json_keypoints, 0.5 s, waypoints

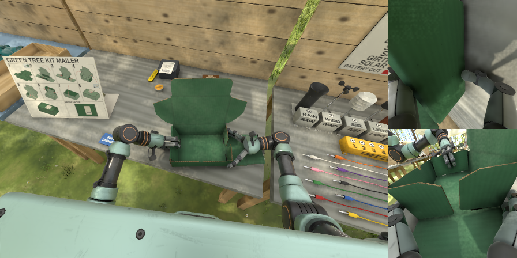R 455 -94 34, -13 97 -19, 99 11 -13, 126, tips 0 -92 134, 12 98 131, -12 97 133. L 438 134 27, 25 -65 -72, 7 75 -66, 29, tips 0 24 129, 12 -23 132, -12 -21 132. Base. Head 7 56. Camera 122 9 661, 55 7 -83, 12 -99 0
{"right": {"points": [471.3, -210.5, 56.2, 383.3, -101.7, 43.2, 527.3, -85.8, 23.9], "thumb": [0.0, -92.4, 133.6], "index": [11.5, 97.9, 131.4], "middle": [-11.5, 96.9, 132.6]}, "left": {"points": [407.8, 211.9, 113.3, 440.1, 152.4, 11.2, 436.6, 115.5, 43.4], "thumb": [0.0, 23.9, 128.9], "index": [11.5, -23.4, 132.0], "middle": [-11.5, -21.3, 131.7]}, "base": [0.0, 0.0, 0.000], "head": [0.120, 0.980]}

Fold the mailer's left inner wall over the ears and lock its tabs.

{"right": {"points": [471.0, -210.7, 54.1, 383.4, -101.5, 42.5, 527.2, -86.1, 21.5], "thumb": [0.0, -88.4, 136.6], "index": [11.5, 96.0, 133.8], "middle": [-11.5, 92.9, 135.6]}, "left": {"points": [408.2, 190.8, 122.3, 440.5, 144.2, 15.5, 439.7, 118.5, 30.6], "thumb": [0.0, 7.6, 122.5], "index": [11.5, -10.3, 125.9], "middle": [-11.5, -8.6, 124.0]}, "base": [0.0, -0.1, 0.000], "head": [0.118, 0.980]}
